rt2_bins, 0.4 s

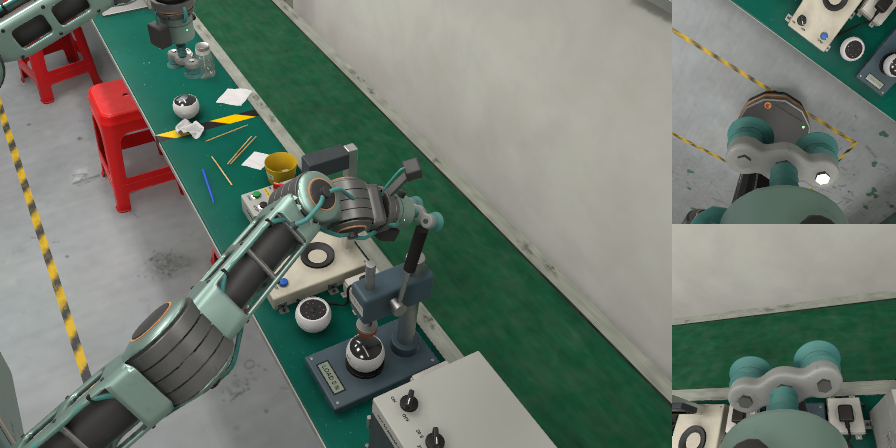R 818 -86 445, 84 13 -53, 16 -99 1, 40. L 561 298 575, 1 0 -100, 34 -94 1, 40. Camera 310 -742 1192, 34 64 -69, 89 -46 1

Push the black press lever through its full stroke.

0 158 134 103 128 126 128 0 128 128 128 128 128 128 0
